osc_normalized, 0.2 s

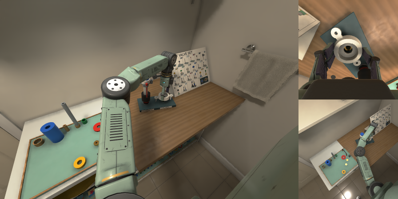R 695 -448 871, 0 1 -100, -63 78 0, 75. Base. Camera 228 -44 1343, 65 -40 -64, -52 -85 0

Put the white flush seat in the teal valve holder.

[0.003, 0.005, -0.042, 0.000, 0.000, 0.000, -0.11, 0.000, 0.000, 0.000]
